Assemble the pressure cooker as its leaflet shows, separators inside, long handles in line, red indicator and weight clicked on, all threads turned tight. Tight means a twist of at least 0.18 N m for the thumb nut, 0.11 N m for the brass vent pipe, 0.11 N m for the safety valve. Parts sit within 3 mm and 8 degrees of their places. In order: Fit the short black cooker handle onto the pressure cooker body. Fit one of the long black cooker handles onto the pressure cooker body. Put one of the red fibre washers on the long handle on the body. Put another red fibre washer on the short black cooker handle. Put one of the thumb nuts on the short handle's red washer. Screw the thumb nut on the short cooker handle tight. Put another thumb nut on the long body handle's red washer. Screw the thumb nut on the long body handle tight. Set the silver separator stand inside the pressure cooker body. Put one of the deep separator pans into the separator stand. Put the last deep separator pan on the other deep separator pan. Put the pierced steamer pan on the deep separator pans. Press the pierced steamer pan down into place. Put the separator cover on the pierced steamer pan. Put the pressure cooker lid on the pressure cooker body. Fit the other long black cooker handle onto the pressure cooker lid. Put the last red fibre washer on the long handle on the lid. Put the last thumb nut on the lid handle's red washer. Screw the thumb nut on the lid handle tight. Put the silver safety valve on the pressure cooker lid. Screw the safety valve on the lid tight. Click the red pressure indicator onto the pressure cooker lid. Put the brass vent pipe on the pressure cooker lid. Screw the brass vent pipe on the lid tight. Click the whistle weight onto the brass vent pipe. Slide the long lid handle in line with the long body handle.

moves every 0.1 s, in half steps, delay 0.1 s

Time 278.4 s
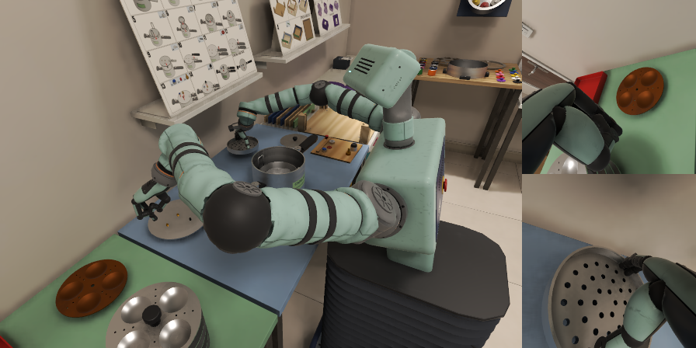C535 R471664542504599490465511593080t501488599i518609591m504609593e552599516 L428622382500600500595500533000t518463568i515460604m505463563e487571323

R529474448502504501500t510461462i500515485
R538458430500506500500t510461463
R536440423500506500500t510461462i500515485
R529426425499508498500t510461462
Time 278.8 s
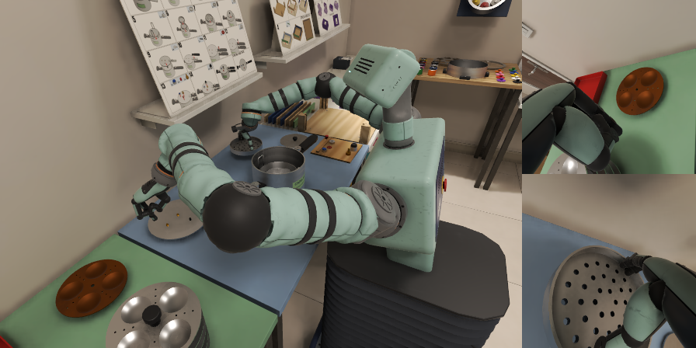C535 R477657529502600491467509594080t501489599i518610590m503610592e557588518 L428622383500600500595500533000t518463568i515460604m505463563e487571323

R522418427499508498500t510461462
R520414429501506498500t510461462
R521414431501506498500t510461462m502525475e502454478
R521414431498506499500t510461462
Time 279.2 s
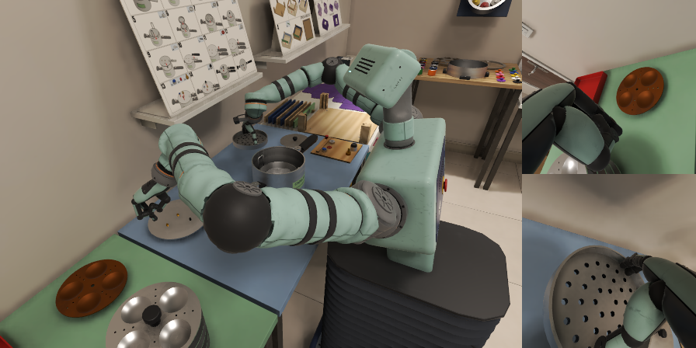C535 R482638512502600492473508596080t501489599i518610590m503610592e559576514 L428622382500600500595500533000t518463568i515460604m505463563e487571323

R524416430498506499500t510461462i500515484
R527422424501508498500t510461462
R537438419501508498500t510461462
R547460413501506498500t510460462
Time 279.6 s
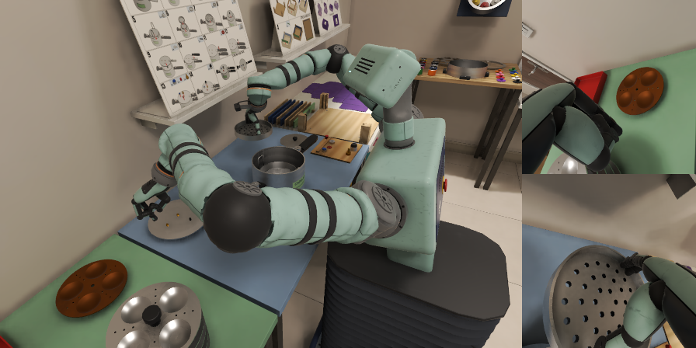C535 R488622495501600492478508597080t501489599i518610589m503610592e561565508 L428622382500600500595500533000t518463568i515460604m505463563e487571323

R556494416501506498500t510460462
R562526424499506498500t510460462m502524476
R560546440499506498500t510460462i500515485
R554554455501506498500t510460462
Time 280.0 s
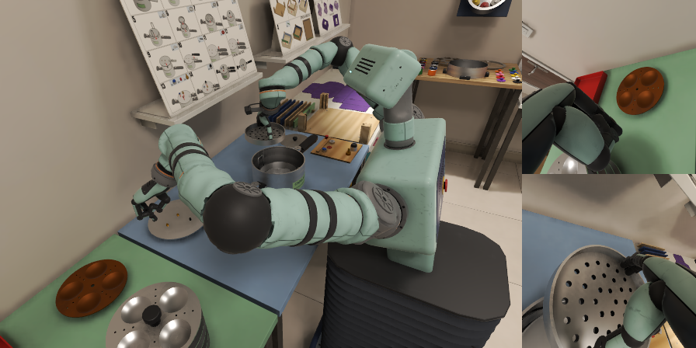C535 R500626479501600493482507598080t501489600i518610589m503610592e560563505 L428622382500600500595500533000t518463568i515460604m505463563e487571323

R538544469500504500500t510460462
R524526482498504499500t510460462m503524476
R513510491t510460462
R507502498t510460462
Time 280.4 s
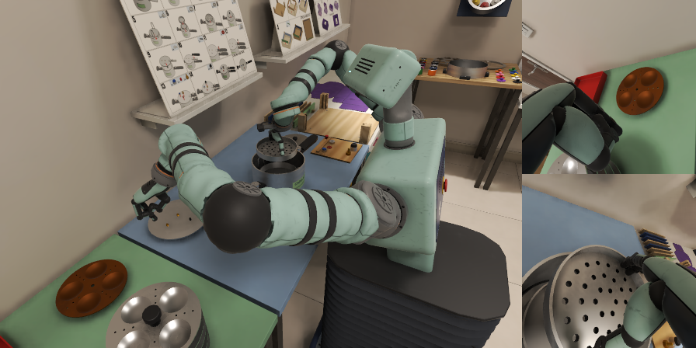C535 R506633474500600492485507599080t501489600i518610589m503610592e558565505 L428622382500600500595500533000t518463568i515460604m505463563e487571323

Rt510460462
Rt510460462
Rt510460462
Rt510460462i500515486
Rt510460462
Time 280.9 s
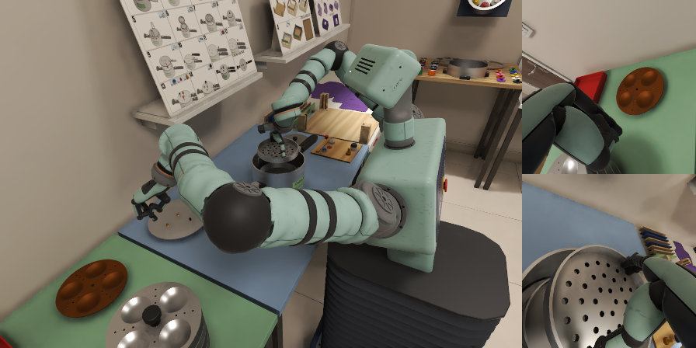C535 R506634474501600492485508599080t502489600i518610589m503610591e558565505 L428622382500600500595500533000t518463568i515460604m505463563e487571323

R503496503t510460462
Rt510460462
Rt510460462
Rt510460462i501515482
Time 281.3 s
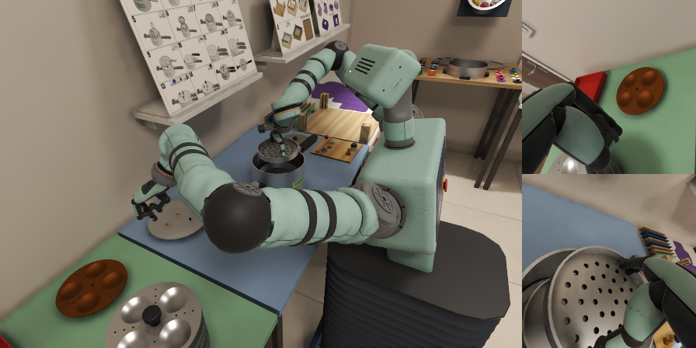C535 R506634474501600492485508599080t502489600i518610592m504610591e558565506 L428622382500600500595500533000t518463568i515460604m505463563e487571323

Rt510460462i501515482
Rt510460462i501515481
Ri501516479
Rt510459462i501516478
Rt510459462i501514480m502523477
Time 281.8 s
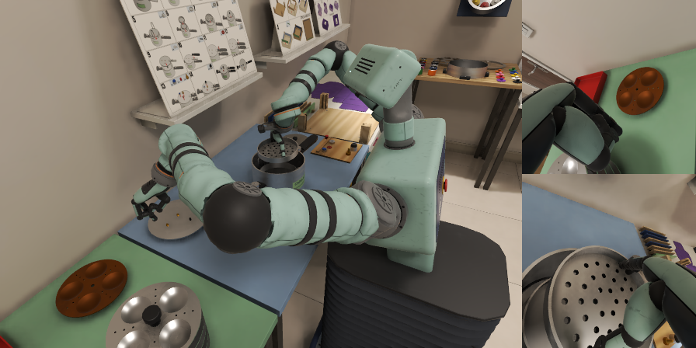C535 R506634474501600492485508599080t502490600i518610592m504611591e558565505 L428622382500600500595500533000t518463568i515460604m505463563e487571323

Ri501513481
Rt510459462i500510486
Ri500511488
Rt510460462i500511489
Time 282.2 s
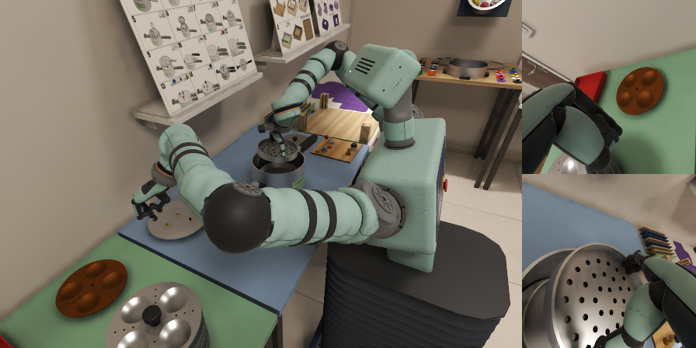C535 R506634474501600492485508599080t501489600i518609586m504610591e558565505 L428622382500600500595500533000t518463568i515460604m505463563e487571323

Rt510460462i499510492
R502508499t510460462m501524477
R504532495498500499500t510460462i499511493
R504554495496500499500t510460462i499511493
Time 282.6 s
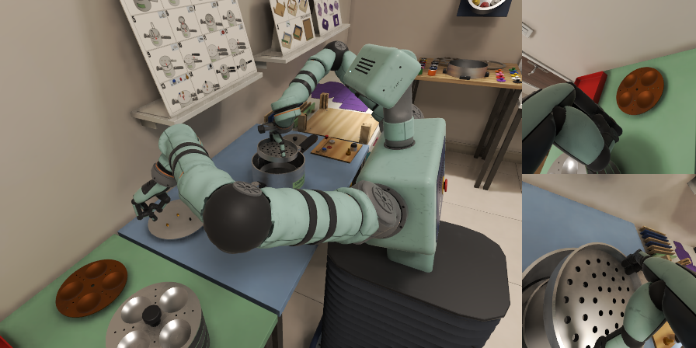C535 R506636474501600492485508599080t501489600i518609586m504610591e557567506 L428622382500600500595500533000t518463568i515460604m505463563e487571323

R502566501t510460462i499512493
R503562505t510460462
R508544510t510460462
R508526510t510460462
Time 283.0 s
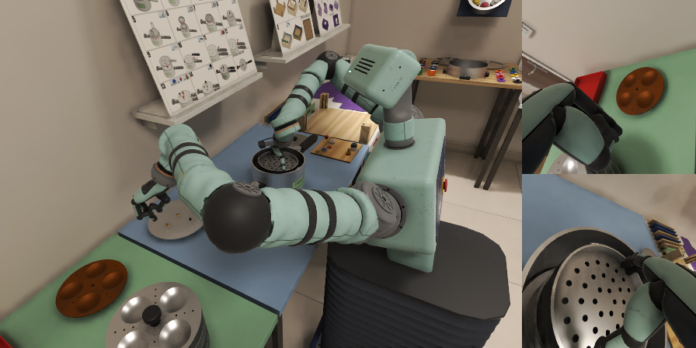C535 R506650474502600490485510598080t501489599i517610590m503610591e553575508 L428622382500600500595500533000t518463568i515460604m505463563e487571323

R506516508i500512489
R503508503t510460462
Rt510461462
Rt510461462i501512489m502525477
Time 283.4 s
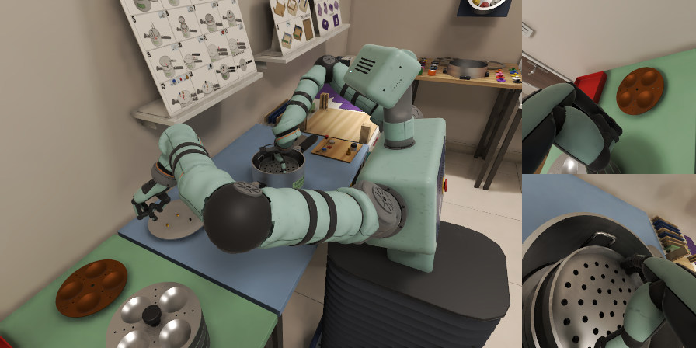C535 R507653475502600491485509598080t501489599i517610590m503610591e552576508 L429622382500600500595500533000t518463568i515460604m505463563e487571323

Rt510461462
Rt510461462i501513488
Rt509481490i501500500m500501500
Rt508484493i500496504m500498502
Rt511490498i501490508m500495505
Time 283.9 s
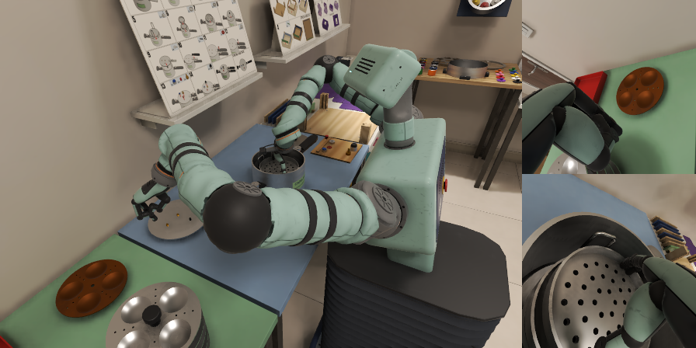C535 R507653475502600491485509598080t504488600i517609591m504608592e552576508 L428622382500600500595500533000t518463568i515460604m505463563e487571323

Rt506499502i500485511m500489509
Rt503504504i500484510m500489510
Rt501505503i500490506
Rt503504502i500491504m500490506
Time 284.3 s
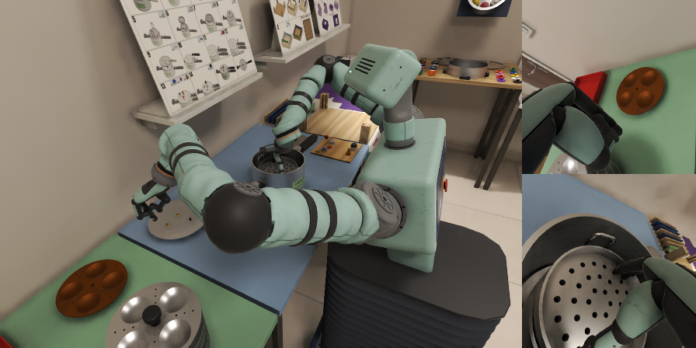C535 R506653475501600492485508599080t512487602i518595602m504602599e552576508 L428622382500600500595500533000t518463568i515460604m505463563e487571323

Rt501502501i500493503m500484506
Rm500482506
R504500501t499500500i500495502m500480506
R504486499m500479506
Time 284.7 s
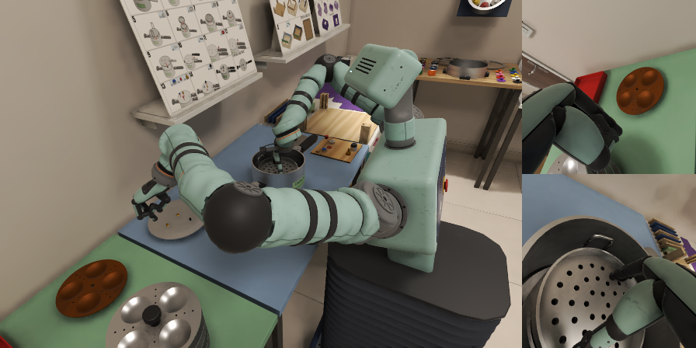C535 R506652476501600493485507599080t513489603i518589604m504599602e552575507 L429622382500600500595500533000t518463568i515460604m505463563e486571324

R503464497i500499500m500480504
R502438499i500502499m500494501
R504432501i500503499m500506499e524472503
R504448499m500510498
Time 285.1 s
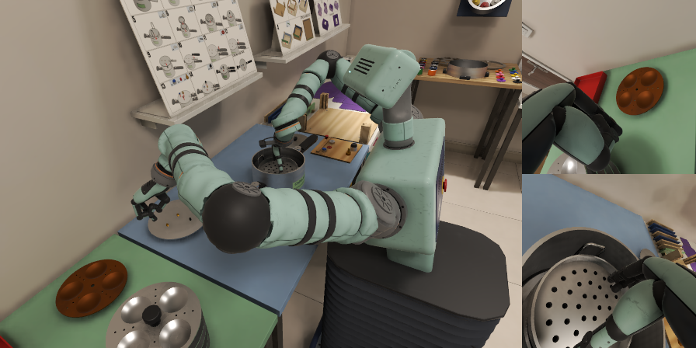C535 R506643475501600491485509598080t513489603i517585606m504579607e557570508 L428622382500600500595500533000t518463568i515460604m505463563e487571323

R504468501
hold
R502496501m500502499
hold
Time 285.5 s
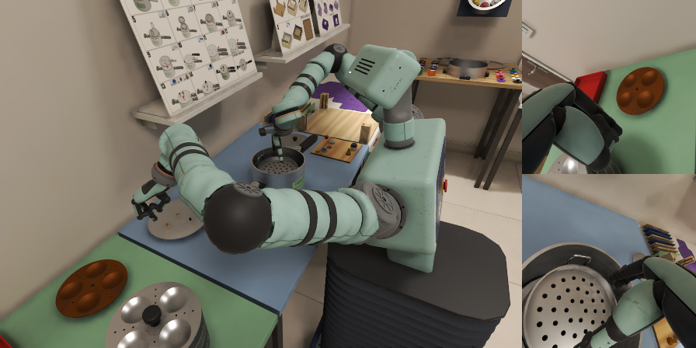C535 R507637475501600490485510598080t513489603i518588604m504589605e558568507 L428622382500600500595500533000t518463568i515460604m505463563e487571323

Ri500501500m500501500
R504496501500496500500
R504496501502490501500
R502498501504484501500
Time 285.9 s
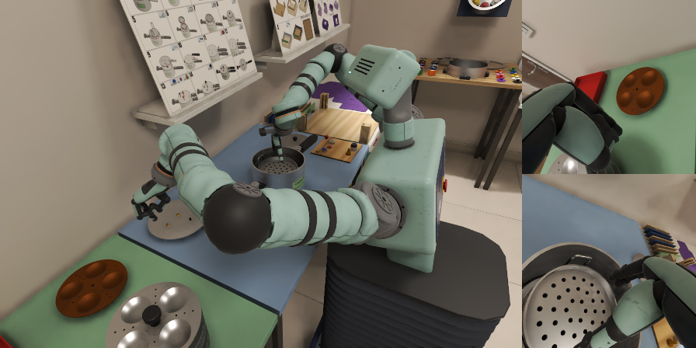C535 R507637475502600491482509598080t513489603i518589604m504590605e558567508 L428622382500600500595500533000t518463568i515460604m505463563e487571323

R502498499508472502500
R504498499509466505500
R506498500507464504500
R504498499505470504500
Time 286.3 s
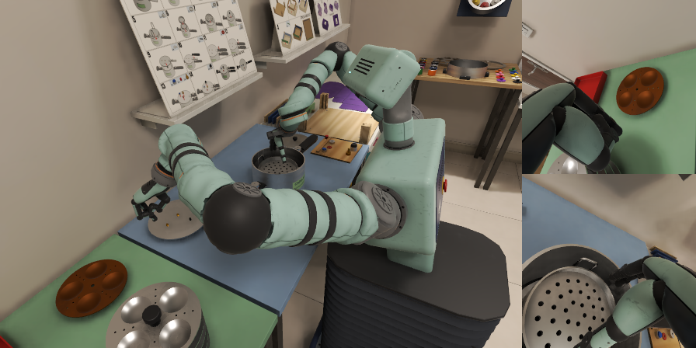C535 R507637475501600497459503591080t513489603i518589604m504590605e561566509 L428622382500600500595500533000t518463568i515460604m505463563e487571323

R504498499505480504500
R504510501504488501500
R502540501
R502556501
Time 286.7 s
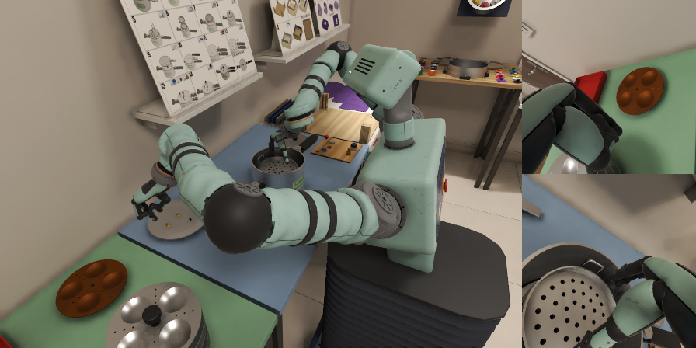C535 R507644475500600500449500586080t513489603i518589604m504590605e560568509 L428622382500600500595500533000t518463568i515460604m505463563e487571323

R502552501
R504538501
R504528501
R504518499
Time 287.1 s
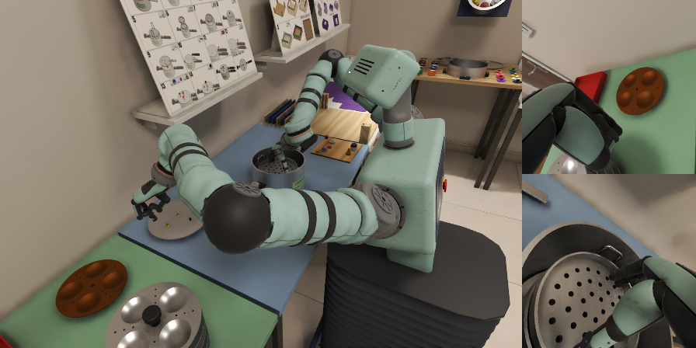C535 R507652475500600500449500586080t513489603i518589604m504590605e556573510 L428622382500600500595500533000t518463568i515460604m505463563e487571323

R505506497
R505500495
R505500495
R505500495m500497500
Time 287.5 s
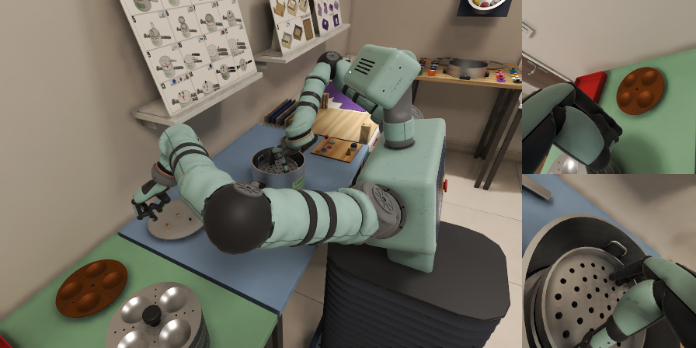C535 R508653474500600501449499586080t513489603i518589604m504593605e555574509 L428622382500600500595500533000t518463568i515460604m505463563e487571323

R505498495m500496501
R505498497m500495501
hold
Rm500496501
R501498504
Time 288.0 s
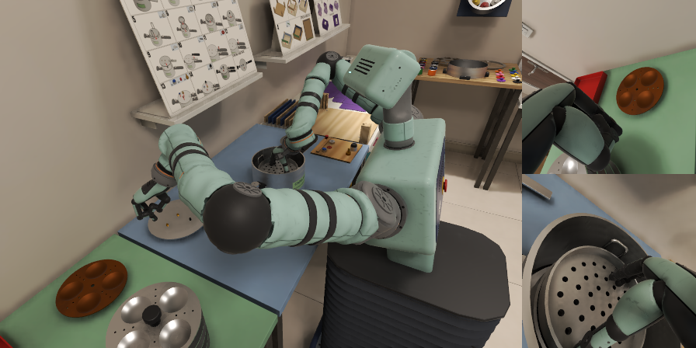C535 R508653474500600501449499586080t513490603i518589604m504591605e555573509 L428622382500600500595500533000t518463568i515460604m505463563e487571323

R498492508
R500480506m500497501
R501460502m499500500
R504438499m500502500
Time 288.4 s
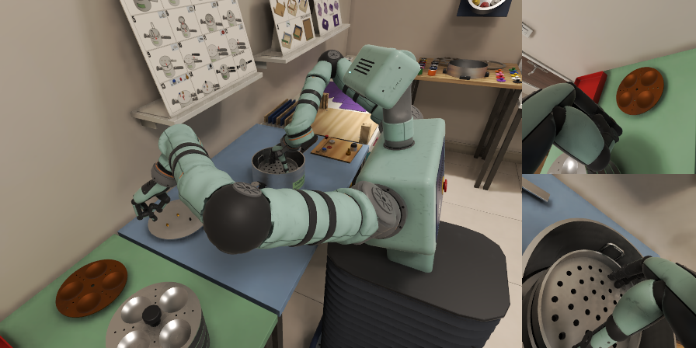C535 R507647475500600500449500586080t513489603i518589604m503587606e557571509 L428622382500600500595500533000t518463568i515460604m505463563e487571323

R504434499
R502450501
R502470501
R502486501
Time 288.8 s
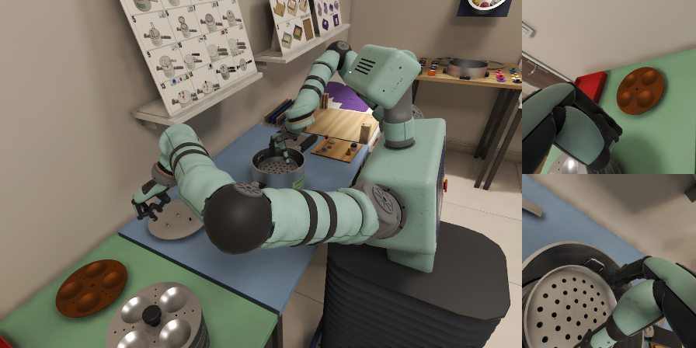C535 R507638475500600500449500586080t513489603i518589604m504589606e562565509 L429622382500600500595500533000t518463568i515460604m505463563e487571323

hold
hold
hold
R503498503
hold
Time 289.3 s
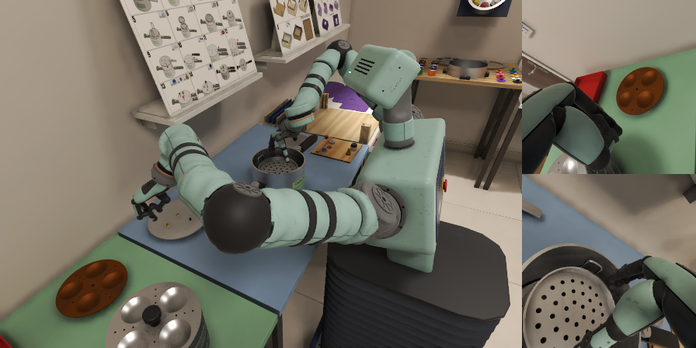C535 R507637475500600500449500586080t513489603i518589604m504589606e562565509 L428622382500600500595500533000t518463568i515460604m505463563e487571323

R501498502
R501502502500502500500
R502528501
R502554501
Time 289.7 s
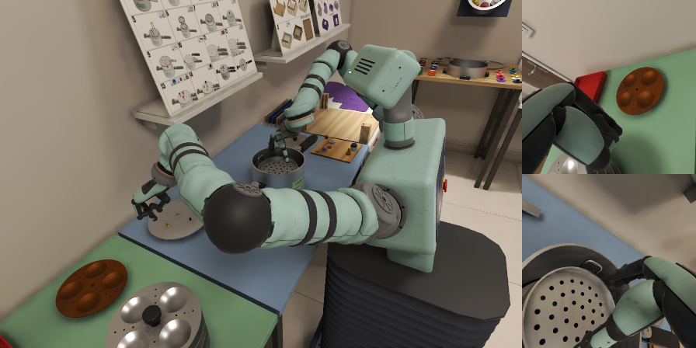C535 R507640475500600500450500587080t513489603i518589604m504589606e561567509 L428622382500600500595500533000t518463568i515460604m505463563e487571323

R502554501
R502542501
R504532501
R504524499
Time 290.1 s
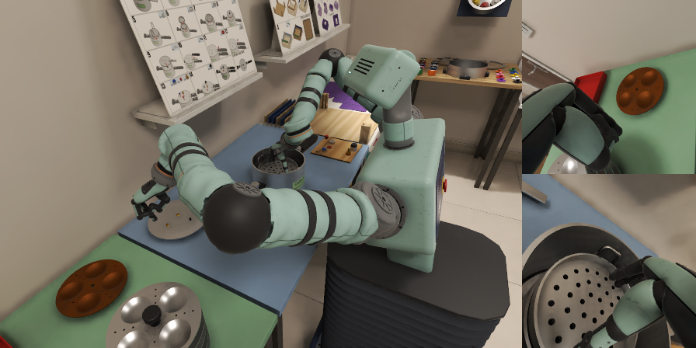C535 R507651475500600500450500587080t513489603i518589604m504589606e556572509 L428622382500600500595500533000t518463568i515460604m505463563e487571323

R505512497e492518506
R505502495
R507500496m500499500
R505500495
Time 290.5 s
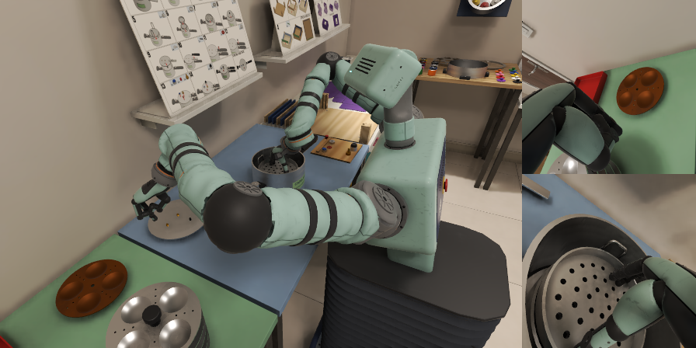C535 R508653474500600501450499587080t513489603i518589604m504592605e555574509 L428622382500600500595500533000t518463568i515460604m505463563e487571323

R505498495
R504498499m500496501
R501498504m500496501
R498496508m500496501
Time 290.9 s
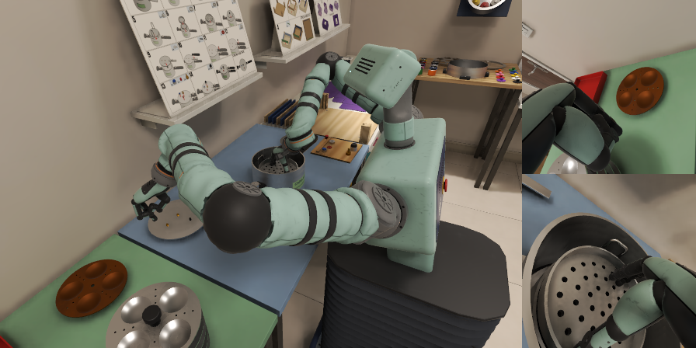C535 R508653474500600501450499587080t513490603i518589604m503591605e555574509 L428622382500600500595500533000t518463568i515460604m505463563e487571323

R498486506
R501468502m500498500
R504444501m500501500
R504432499
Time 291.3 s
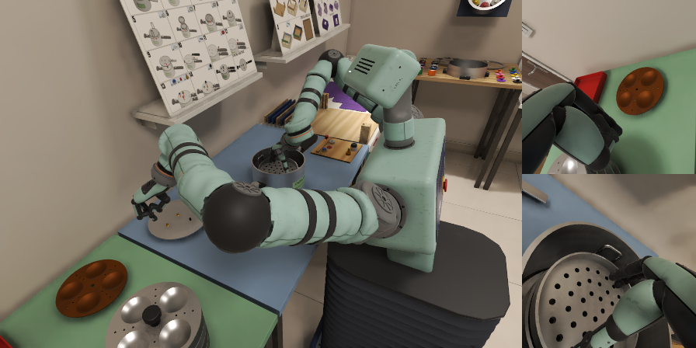C535 R507646475500600500450500587080t513489603i518589604m504588606e558570509 L428622382500600500595500533000t518463568i515460604m505463563e487571323

R502442499m500502500
R502462501
R501482502
R501492502
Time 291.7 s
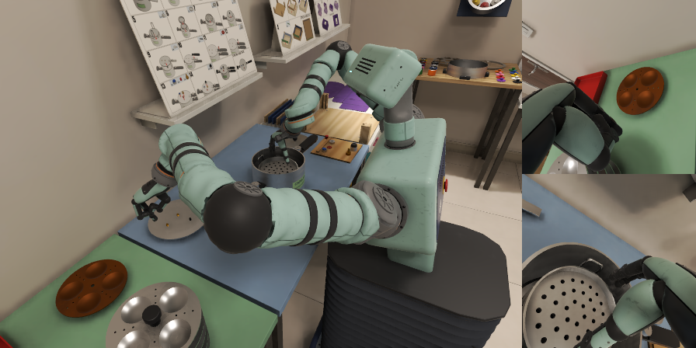C535 R507637475500600500450500587080t513489603i518589604m504589606e562566509 L428622382500600500595500533000t518463568i515460604m505463563e487571323

hold
hold
R502498499499506502500
R502498499499514502500
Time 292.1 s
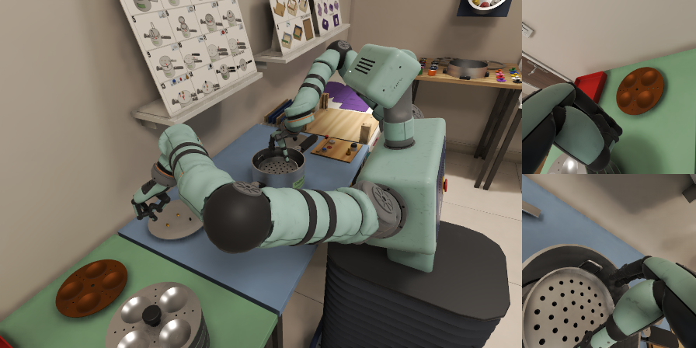C535 R507637475500600500453500588080t513489603i518589604m503589606e561566509 L428622382500600500595500533000t518463568i515460604m505463563e487571323

R502498501500526500500
R500498500500536500500
R500498500500540500500
R500498500500538500500
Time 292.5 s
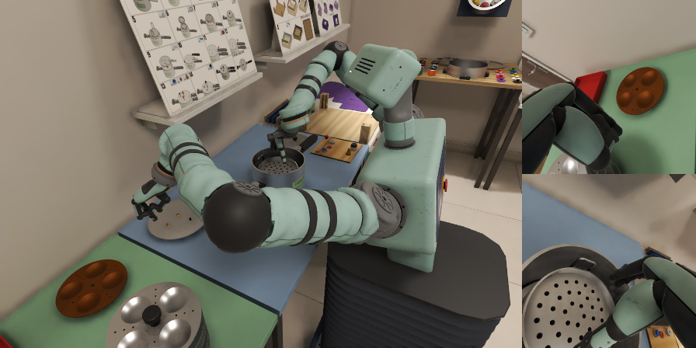C535 R507637475500600500475500597080t513489603i518589604m504589606e557565505 L428622382500600500595500533000t518463568i515460604m505463563e487571323

R502496501500526500500
R502502501500516500500
R502528501500508500500
R504554501
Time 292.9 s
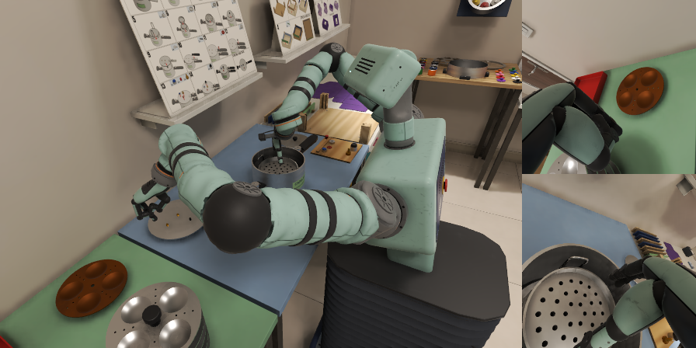C535 R507642474500600500489500599080t513489603i518589604m503589606e554567503 L429622382500600500595500533000t518463568i515460604m505463563e487571323

R502554501
R502544501
R504532501
R504522499
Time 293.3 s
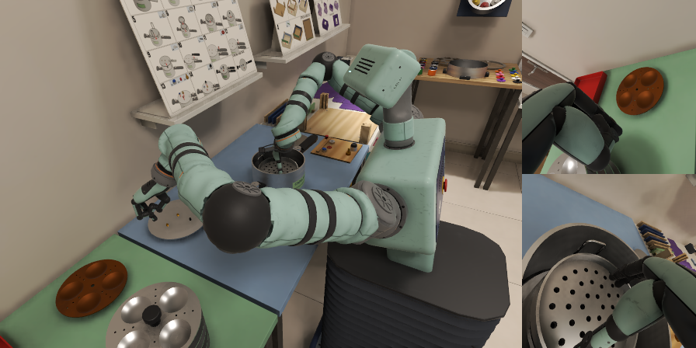C535 R507652475500600500489500599080t513489603i518589604m504589606e549574503 L428622382500600500595500533000t518463568i515460604m505463563e487571323

R505510497
R504502495
R504500495
R504500495
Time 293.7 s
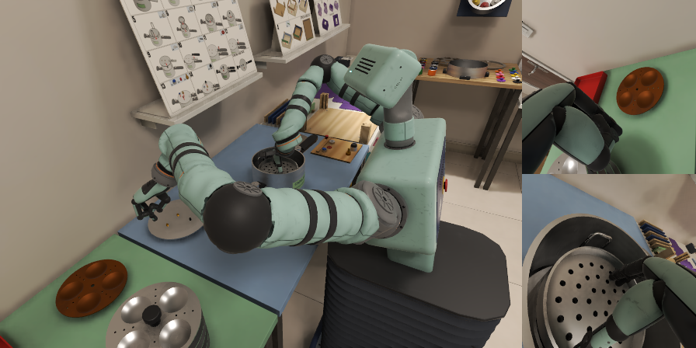C535 R507653474500600500489500599080t513489603i518589604m504592605e548575503 L428622382500600500595500533000t518463568i515460604m505463563e487571323

hold
Rm500496501
R501498504
R502496509m500495501
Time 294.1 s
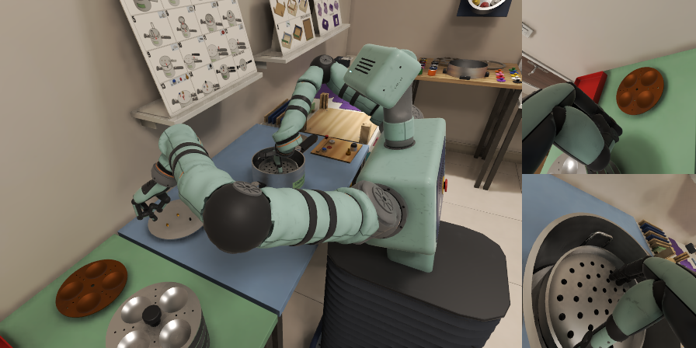C535 R507653473500600500489500599080t513490603i518589604m503591605e548574502 L428622382500600500595500533000t518463568i515460604m505463563e487571323

R502484507m500495501
R501468502
R502446501m500501500
R504432499e523468500
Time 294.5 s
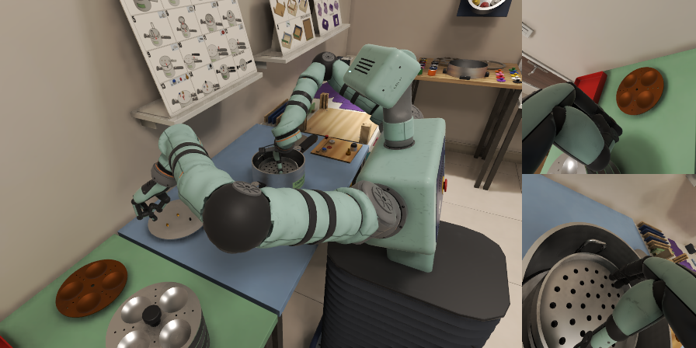C535 R507646474500600500489500599080t513489603i518589604m504587606e551570503 L428622382500600500595500533000t518463568i515460604m505463563e487571323

R504442499
R504462501
R501482502
hold
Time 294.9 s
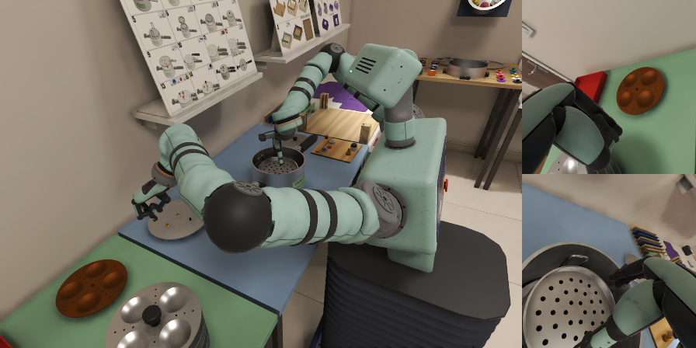C535 R507637474500600500489500599080t513489603i518589604m503589606e555566503 L428622382500600500595500533000t518463568i515460604m505463563e487571323

R502496501
hold
R504502499502500501500
R504528499506496502500
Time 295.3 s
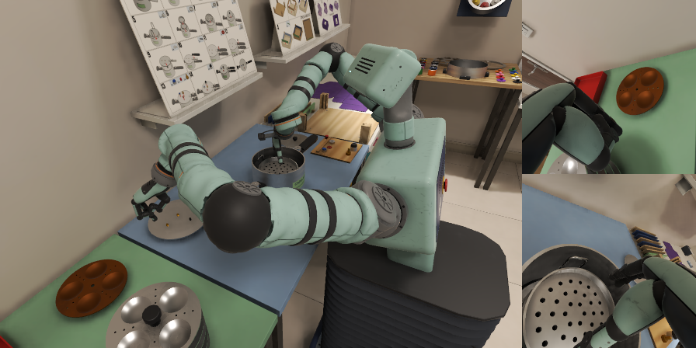C535 R507639474500600501489499599080t513489603i518589604m503589606e554566502 L429622382500600500595500533000t518463568i515460604m505463563e487571323

R504552501510492501500
R502548501
R502536501502498501500
R504530501
